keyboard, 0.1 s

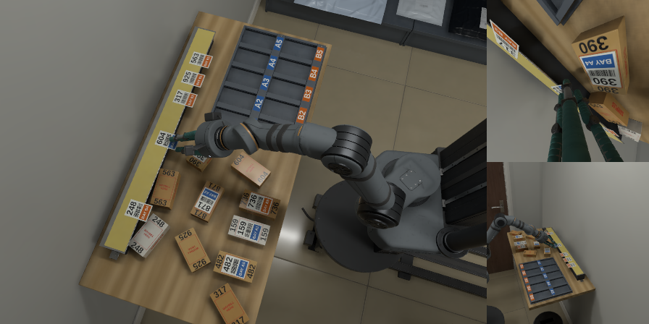R -192 1023 433, -71 67 22, 64 74 -20, 26. Camera 1028, 0 94 34, 100 0 0

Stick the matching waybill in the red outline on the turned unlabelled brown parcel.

> a2 r3 w1
